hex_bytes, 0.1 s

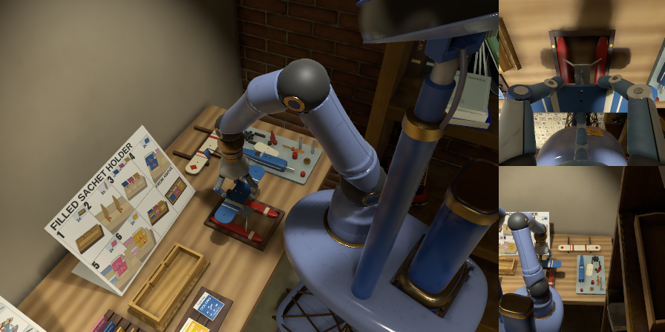R -81 929 752, 1 100 -2, 86 0 50, 66, tips 0 -39 146, 33 17 146, -41 23 147. Base. Camera 1075, -3 74 67, 100 5 0

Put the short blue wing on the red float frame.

801801813800800800A2B8008008008008008007EA80980C800800800
